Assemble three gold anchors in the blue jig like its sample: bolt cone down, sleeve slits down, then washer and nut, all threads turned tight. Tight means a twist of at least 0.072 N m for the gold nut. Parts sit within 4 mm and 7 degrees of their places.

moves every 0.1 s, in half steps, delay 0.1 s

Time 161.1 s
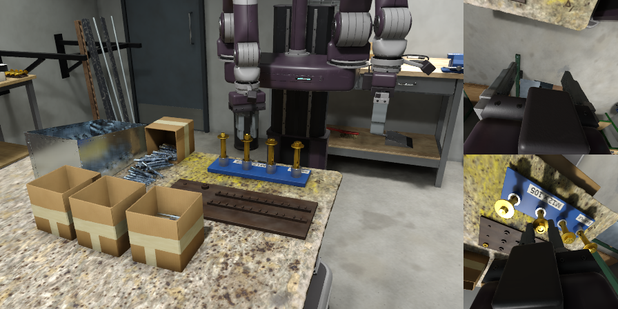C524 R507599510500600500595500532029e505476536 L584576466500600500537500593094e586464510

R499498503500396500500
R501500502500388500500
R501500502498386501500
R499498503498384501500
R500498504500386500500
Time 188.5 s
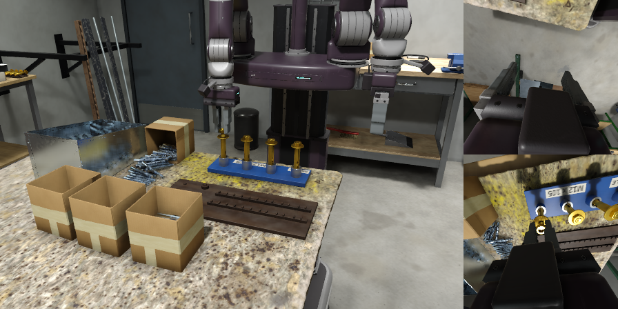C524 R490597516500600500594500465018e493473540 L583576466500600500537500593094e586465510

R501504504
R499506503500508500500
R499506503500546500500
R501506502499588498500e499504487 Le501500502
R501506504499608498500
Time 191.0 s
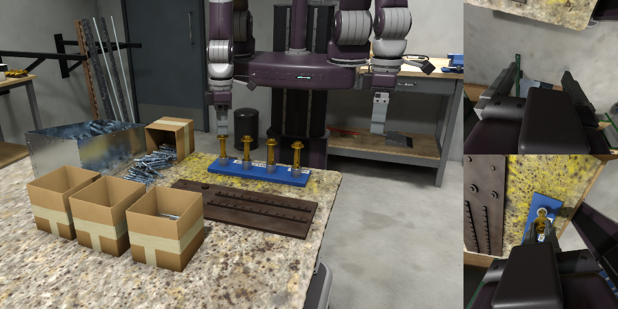C524 R490598515500600500498500600018e493474538 L584576466500600500537500593094e586465510

R500506504499610498500
R499504503500610500500
R499502503498610501500
R501502502498612501500
R501502502498602501500
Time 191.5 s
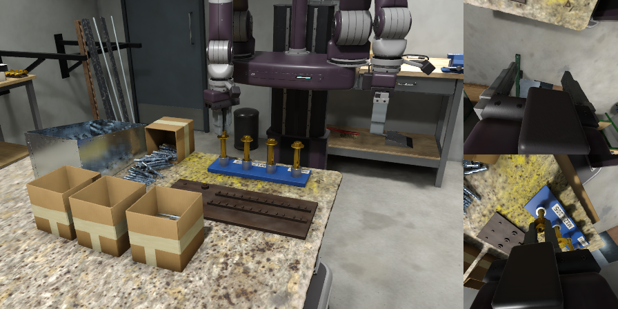C524 R490598516500600500586500551018e493474538 L583576466500600500537500593094e586465510

R499502503497562499500
R499502503499522498500
R499502503500504500500
hold
hold
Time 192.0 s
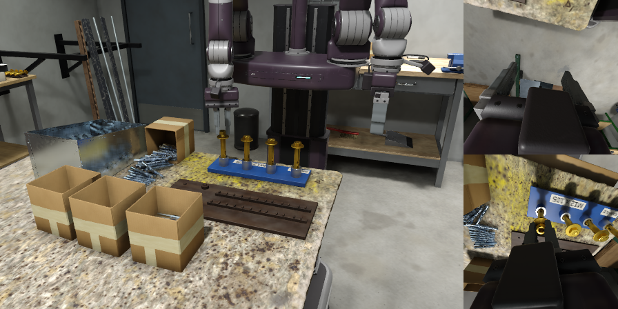C524 R490598516500600500600500504018e493474538 L583576466500600500537500593094e586465510

R499502503500454500500
R500500504500406500500
R498500505499392503500
R498500505499390503500
R498498505501388502500
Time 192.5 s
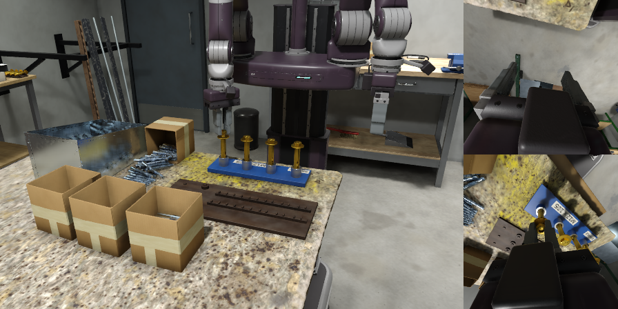C524 R490598516500600499583500556018e493474539 L583576466500600500537500593094e586465510

R498498505501390502500
R499498503501392502500
R500496500501390502500
R500496500501390502500
R500496500501390502500
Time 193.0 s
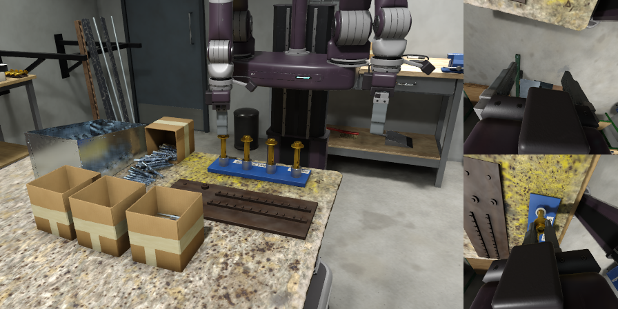C524 R490598516500600500492500600018e493473539 L583576466500600500537500593094e586465510

R500496500501390502500
R503498501500392500500
R503498501500394500500
R501496502501390502500
R501496502501390502500
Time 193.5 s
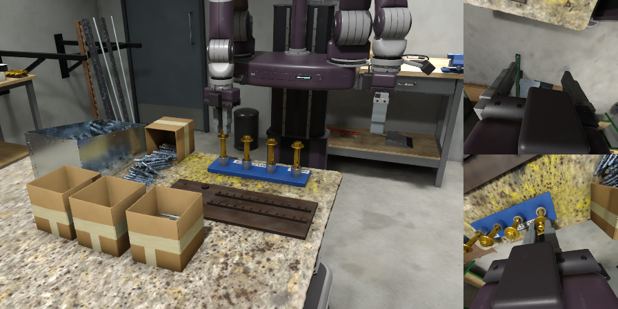C524 R490598516500600500410500543018e493473539 L583576466500600500537500593094e586465510

R503498503501390502500
R503498503501390502500
R501496504500390500500
R501496504500390500500
R500498504501390502500
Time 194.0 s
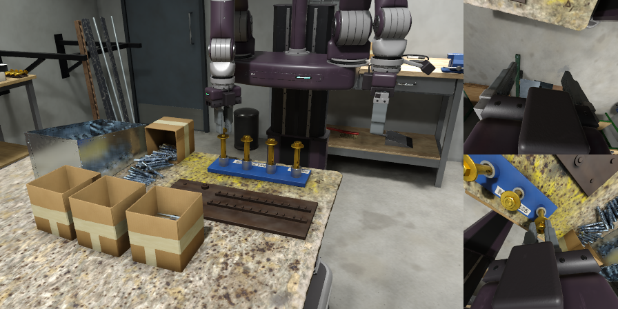C524 R491597516500600500418500443018e494472539 L583576466500600500537500593094e586465510

R500498504501392502500
R500496504500392500500
R500496504500390500500
R500498504498390501500
R500498504498392501500
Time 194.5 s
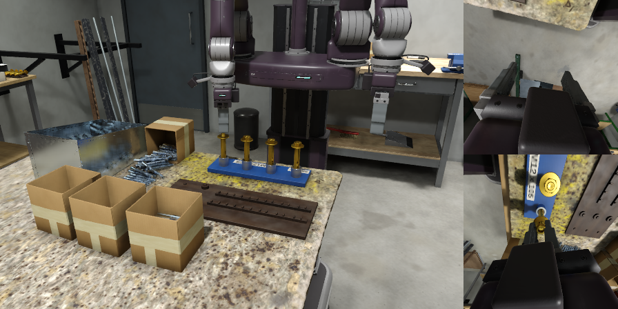C524 R491596517500600500509500400018e494472539 L583576466500600500537500593094e586465510

R498496505501392502500
R498496505501392502500
R499498503500398500500
R499498503500438500500
R499498503500480500500
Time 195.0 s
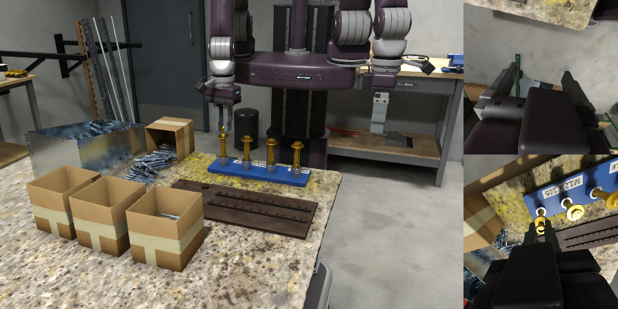C524 R490596517500600500590500456018e494472540 L583576466500600500537500593094e586465510

hold
hold
hold
R498502501500498500500
R498504501500496500500
R500504500
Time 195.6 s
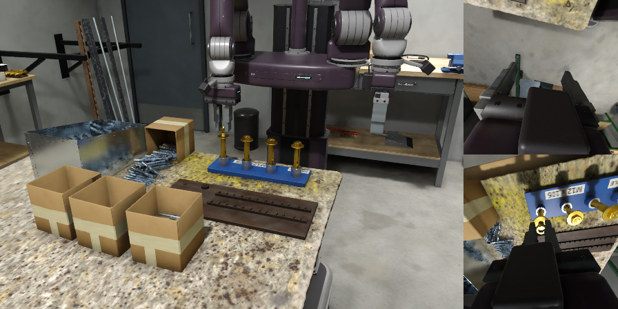C524 R490596517500600500594500465018e493472540 L583576466500600500537500593094e586465510

R500506500498498501500
hold
R500504504
R500504504
R499506503500506500500
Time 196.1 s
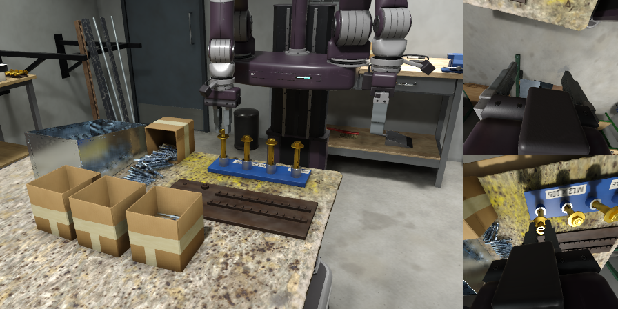C524 R490598517500600500594500467018e493473539 L583576466500600500537500593094e586465510

R501502502499546498500
R503502501499588498500
R503502501499608498500
R503502501499610498500
R502502499499610498500
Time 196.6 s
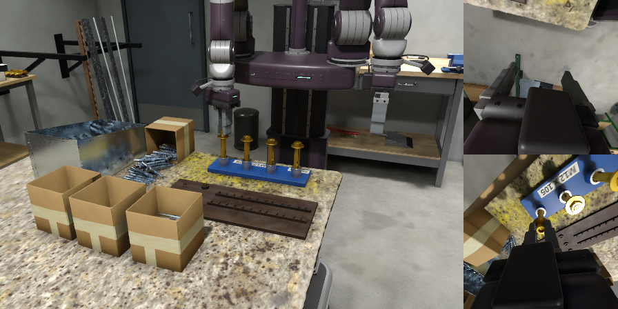C524 R490598517500600500563500422018e493473538 L583576466500600500537500593094e586465510

R502502499499610498500
R500502500499610498500
R500502500499610498500
R500502500499612498500
R500502500499610498500
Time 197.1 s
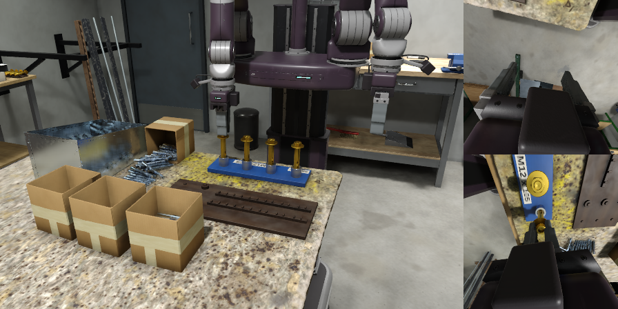C524 R490598516500600500463500407018e493474538 L583576466500600500537500593094e586465510

R500502500499610498500
R500502500499612498500
R498502501497610499500
R498502501497610499500
R498502501499610498500
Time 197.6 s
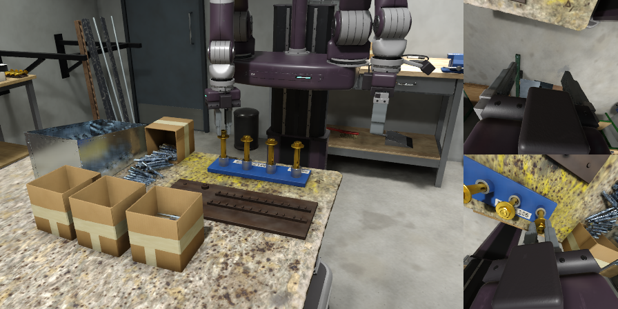C524 R490598516500600500401500485018e493474538 L583576466500600500537500593094e586465510

R498502501499612498500
R499500503499610498500
R499500503497612499500
R500500504497610499500
R500500504497610499500
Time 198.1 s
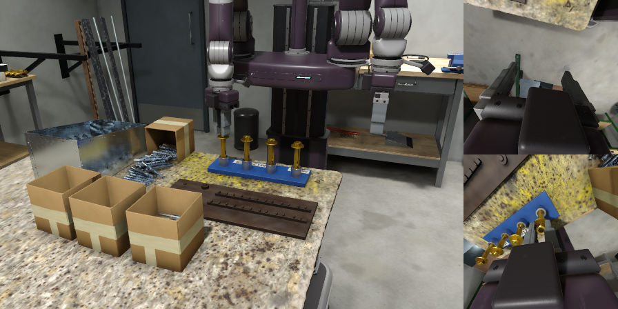C524 R490599516500600500438499579018e493474538 L583576466500600500537500593094e586465510

R499500503499608498500
R499500503499612498500
R501500504497610499500
R501500504497610499500
R501500504499608498500
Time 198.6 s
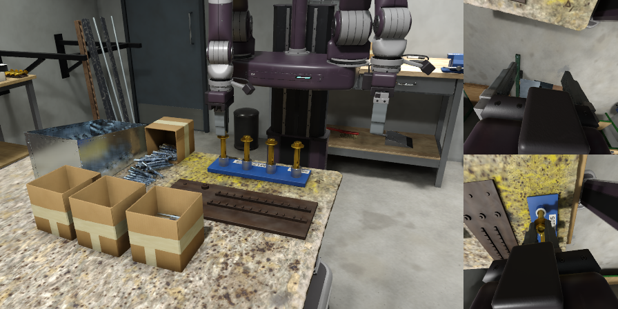C524 R489599516500600500539500592018e493474538 L583576466500600500537500593094e586465510

R501500504499608498500
R501500504500608500500
R501500502500602500500
R501500502498564501500
R501500502498520501500
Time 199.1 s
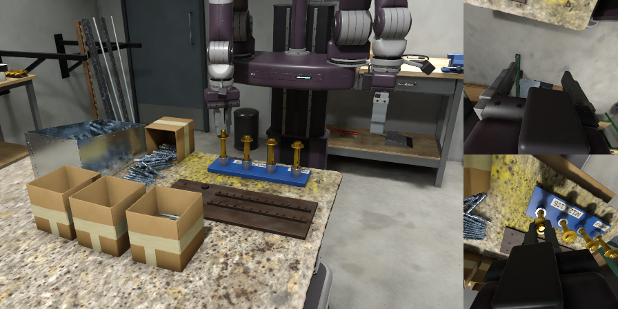C524 R490599517500600501599500515018e493474538 L583576466500600500537500593094e586465510

hold
hold
hold
R499500503500500500511
hold
hold
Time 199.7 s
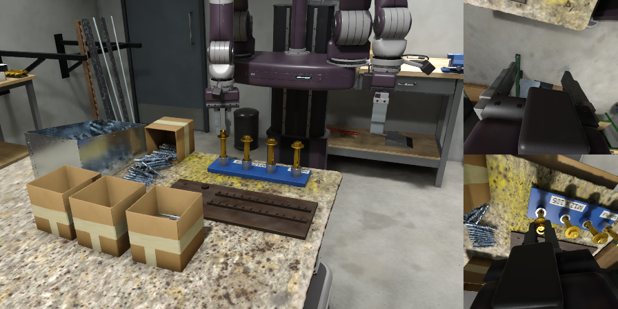C524 R490599517500600500600500506026e493474538 L583576466500600500537500593094e586465510

hold
R501498502500474500500
R502498499500428500500
R500498500500398500500
R500498500500388500500
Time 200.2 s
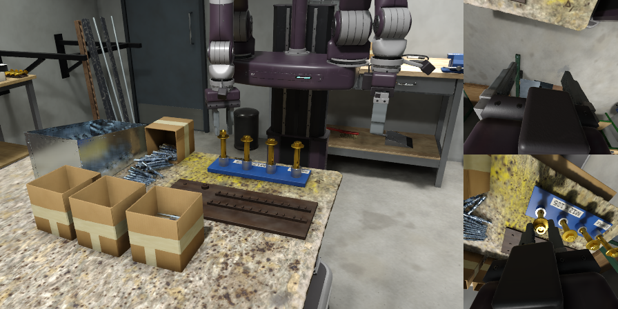C524 R490599517500600500595500531029e493474538 L583576466500600500537500593094e586465510

R501500502500384500500
R499500503498386501500
R499498503498388501500
R499498503500386500500
R501498502501386502500
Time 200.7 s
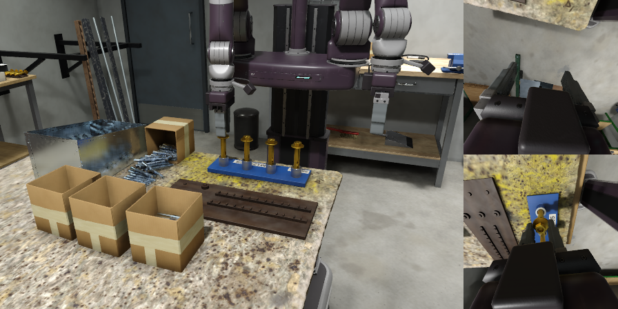C524 R490599516500600500517501599029e493474538 L583576466500600500537500593094e586465510

R501498502501386502500
R499500503501386502500
R499500503500388500500
R499498503500386500500
R499498503501386502500
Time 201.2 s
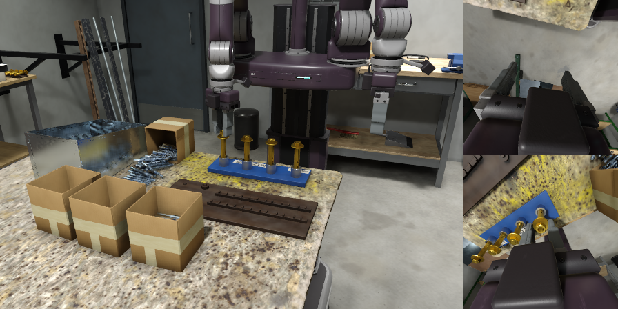C524 R490599516500600500420500560029e493474538 L583576466500600500537500593094e586465510

R501498502501386502500
R501500502501388502500
R499500503500388500500
R499498503500386500500
R499498503501386502500
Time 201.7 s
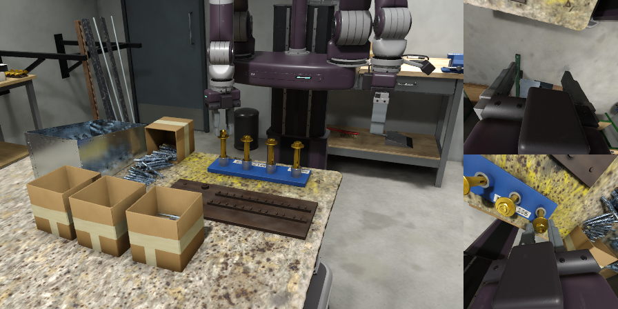C524 R490599516500600500410500457029e493474537 L584576466500600500537500593094e586465510

R501498502499388503500
R501498502498388501500
R499498503500386500500
R500500504501386502500
R499500503501388502500
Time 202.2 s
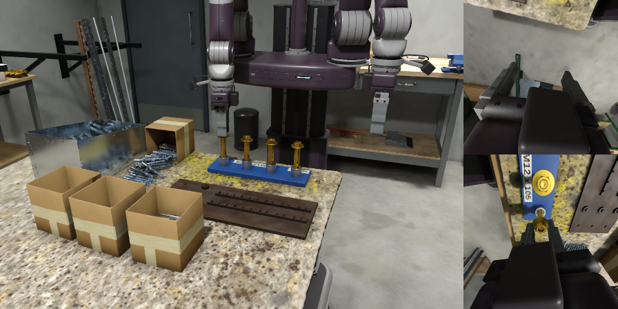C524 R490599516500600500497500400029e493474537 L584576466500600500537500593094e586465510

R499498503500414500484
R501498502500458500500
hold
hold
R499500503498528501500
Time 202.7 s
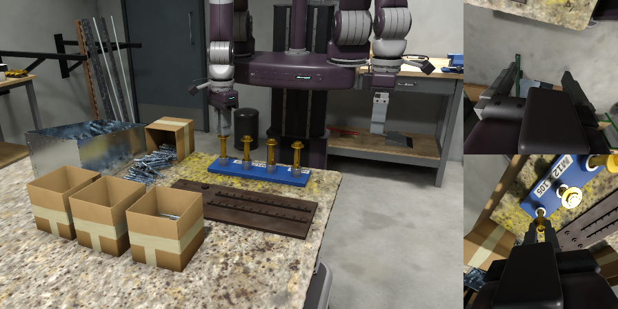C524 R490599516500600500556500417018e493474537 L583576466500600500537500593094e586465510

R499500503497574499492
R499500503499604498500
R501500502499612498500
R501500502499612498500
R501500502499614498500
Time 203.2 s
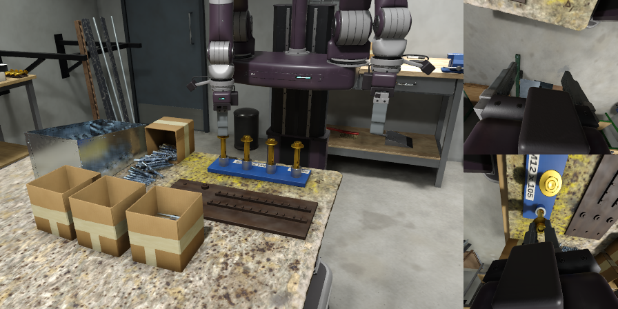C524 R490599516500600500489500401018e493474538 L583576466500600500537500593094e586465510

R501500502499614498500
R501500502499612498500
R501500502499614498500
R501500502499614498500
R501500502499614498500
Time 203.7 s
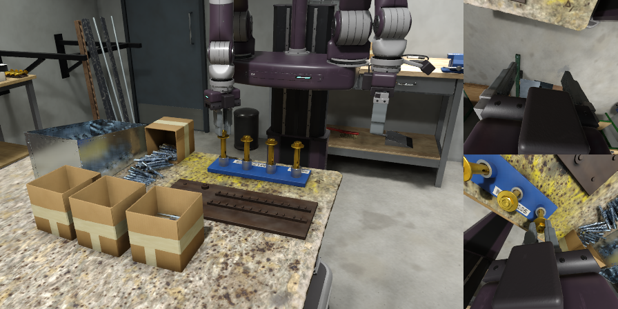C524 R490599516500600500407500463018e493474537 L583576466500600500537500593094e586465510

R499500503499614498500
R499500503499612498500e500504506
R501500502499614498500e501504508 Le499498496
R501498502500612500500
R501500502500614500500
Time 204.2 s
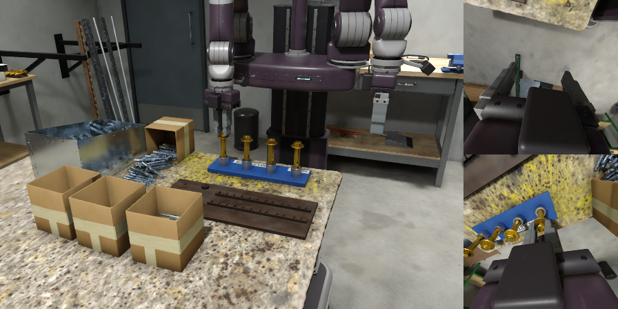C524 R490599516500600500425500566018e493474538 L583576466500600500537500593094e586465511

R499500503499614498500
R499498503499614498500
R499498503499612498500
R501498502498612501500
R501498502500612500500
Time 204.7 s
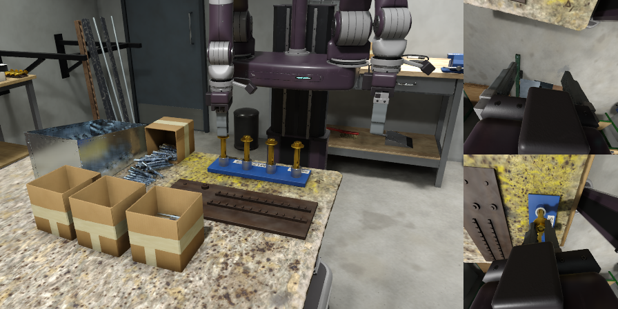C524 R490599516500600500524500597018e493474538 L583576466500600500537500593094e586465510

R501498502499614498500
R499498503499614498500
R499498503500614500500
R501498502500588500511
R501498502500542500500
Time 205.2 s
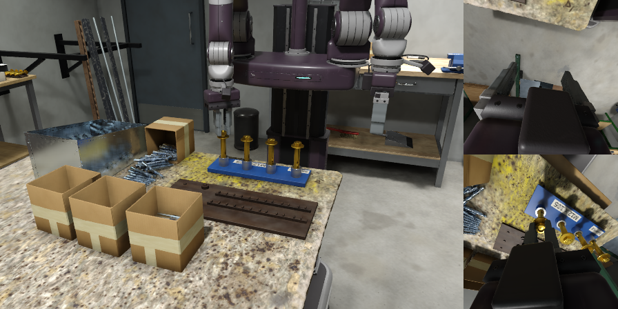C524 R490599516500600500597500524018e493474538 L583576466500600500537500593094e586465510

hold
hold
R499500503498472501500
R499500503498428501500
R499498503501396502500
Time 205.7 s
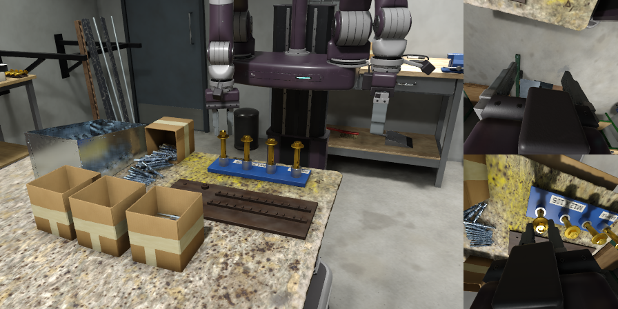C524 R490599516500600500599500514029e493474538 L583576466500600500537500593094e586465510

R501498502501388502500
R501498502500386500500
R499498503500386500500
R499500503500388500500
R501500502501386502500
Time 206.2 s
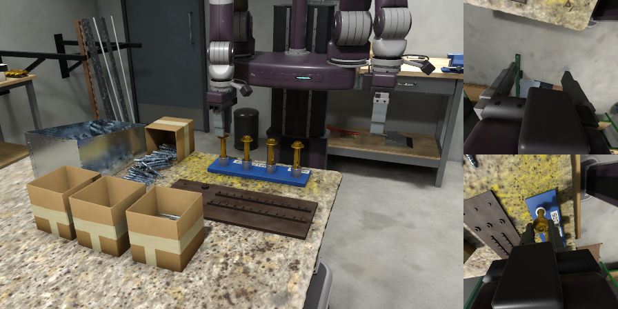C524 R490599516500600500538500592029e493474538 L583576466500600500537500593094e586465510

R501498504501386502500
R500498504500386500500
R499498503500386500500
R499500503501388502500
R499500503501388502500
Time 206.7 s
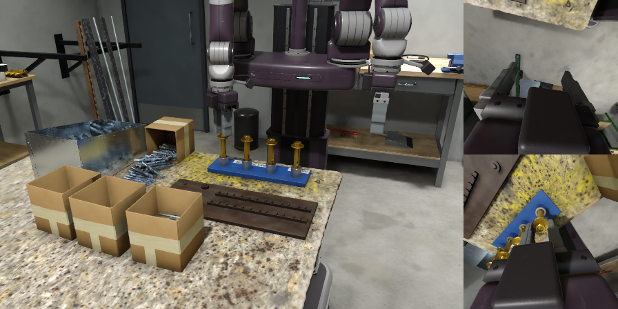C524 R490599516500600500435500576029e493474538 L583576466500600500537500593094e586465510

R501498502500386500500
R501498502500386500500
R499498503501388502500
R499498503501386502500
R501498502500386500500
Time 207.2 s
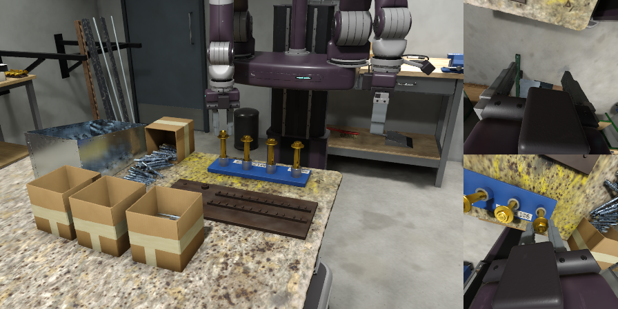C524 R490599516500600500403500478029e493474538 L583576466500600500537500593094e586465510

R499500503500386500500
R499500503498386501500
R499498503499388503500
R499498503501386502500
R501498502500386500500
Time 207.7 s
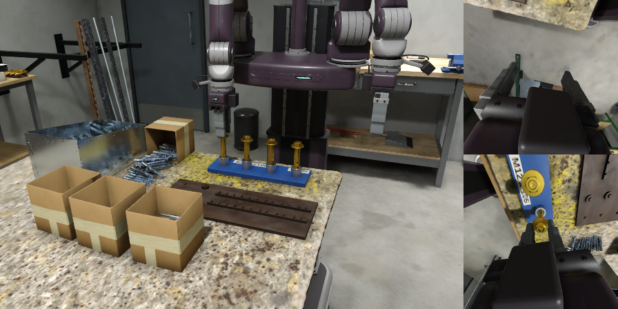C524 R490599516500600500475500403029e493474538 L583576466500600500537500593094e586465510

R501498502500386500500
R499498503498412501500
R499500503498460501500
hold
hold
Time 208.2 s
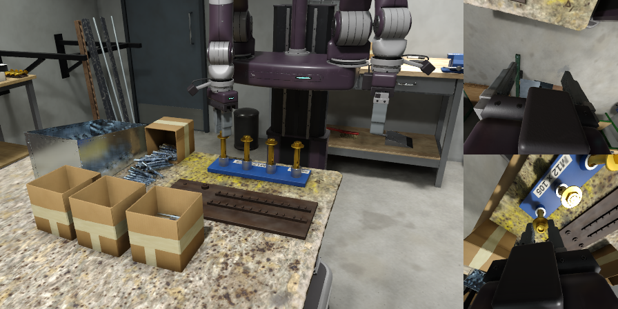C524 R490599516500600500555500416029e493474538 L583576466500600500537500593094e586465510

R501498502500500500500
R501498502500500500484
hold
hold
hold
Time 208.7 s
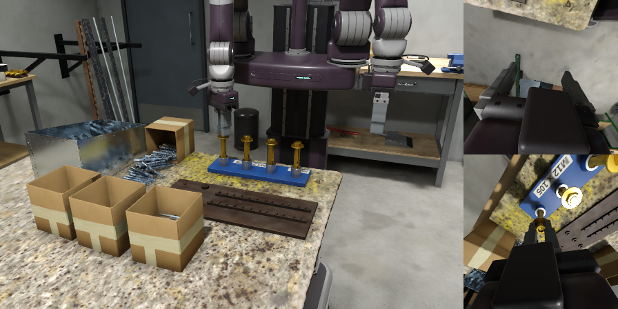C524 R490599516500600500555500417019e493474538 L583576466500600500537500593094e586465510

R499498503500526500492
R499498503500572500500
R499498503500604500500
R499498503499612498500
R499498503499612498500
